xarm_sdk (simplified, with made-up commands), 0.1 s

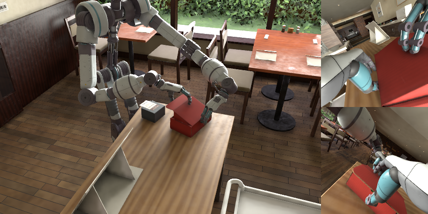R 621 9 121, 37 17 -91, 83 37 41, 90, tips 22 3 154, 30 113 155, 6 113 155. L 802 27 67, -16 -28 -95, -21 95 -25, 40, tips 21 -28 153, 30 -88 155, 5 -89 155. Base. Camera 1636 -1201 1111, -59 59 -54, 71 70 -1
right.set_servo_cartesian([621.4, 8.9, 120.5, 156.0, -0.4, 114.2])
right.set_gripper_position(643)
right.move_thumb(21.7, 2.7, 153.6)
right.move_index(30.0, 112.8, 154.8)
right.move_middle(5.6, 113.5, 154.5)
left.set_servo_cartesian([801.8, 27.4, 67.4, -165.4, -12.2, -170.8])
left.set_gripper_position(286)
left.move_thumb(21.3, -27.9, 152.9)
left.move_index(29.6, -88.3, 154.8)
left.move_middle(5.4, -88.5, 154.5)
base.move(0.0, 0.0, 0.0)

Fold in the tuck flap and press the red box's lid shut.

right.set_servo_cartesian([636.4, 10.4, 131.7, 148.1, 2.3, 113.1])
right.move_thumb(21.4, 2.5, 153.6)
right.move_index(30.3, 112.9, 154.8)
right.move_middle(5.6, 113.7, 154.5)
left.set_servo_cartesian([801.0, 28.6, 67.4, -165.4, -12.2, -170.8])
left.set_gripper_position(289)
left.move_thumb(21.8, -27.8, 153.1)
left.move_index(29.7, -88.2, 154.8)
left.move_middle(5.5, -88.7, 154.6)
base.move(-0.1, 0.0, 0.0)
